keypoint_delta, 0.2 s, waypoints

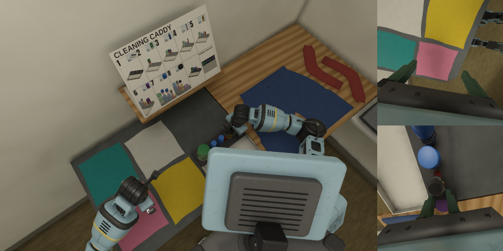R 238 1110 455, -1 100 0, -60 -1 80, 27. L -169 926 93, 0 100 0, 60 0 -80, 110. Base. Camera 1210, 0 92 40, 100 0 0

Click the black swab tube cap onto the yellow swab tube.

R500498500484500521516500479 L500500501 B500500500
